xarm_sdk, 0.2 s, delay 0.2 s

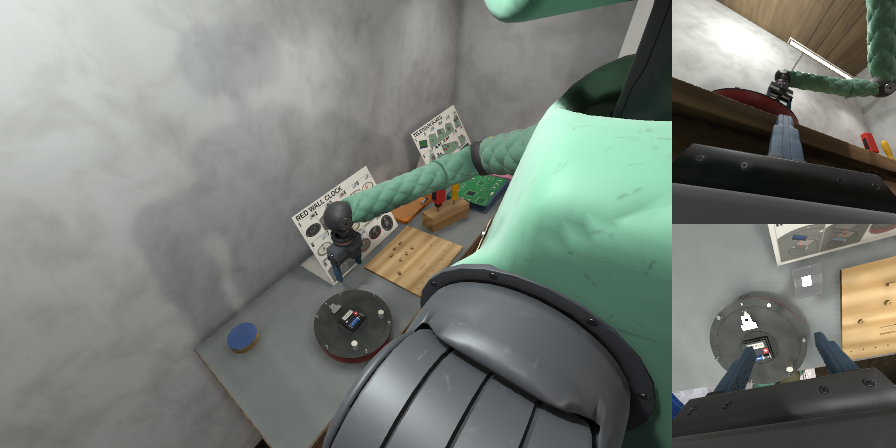R 600 -151 171, 0 0 -100, 1 -100 0, 82. L 378 -94 -36, 46 -13 88, -27 -96 0, 0. Base. Camera 68 314 888, 61 -52 -60, -72 -67 -16
right.set_servo_cartesian([599.8, -151.5, 170.7, -179.9, -0.1, 0.3])
right.set_gripper_position(633)
left.set_servo_cartesian([378.0, -93.6, -35.7, -0.2, -28.6, 164.6])
left.set_gripper_position(0)
base.move(0.0, 0.0, 0.0)

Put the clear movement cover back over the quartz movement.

right.set_servo_cartesian([652.3, -205.0, 91.0, -180.0, -0.2, 0.0])
left.set_servo_cartesian([378.1, -93.4, -35.7, -0.2, -28.7, 164.6])
